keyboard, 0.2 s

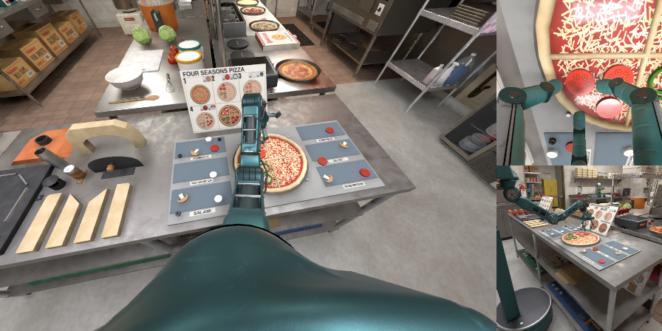R 38 573 567, 0 100 1, -35 1 -94, 54, tips 0 -35 153, 30 18 152, -30 18 152. Base. Head -10 55. Camera 650, 0 82 57, 100 0 0

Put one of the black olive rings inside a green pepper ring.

> a1 r5 x1
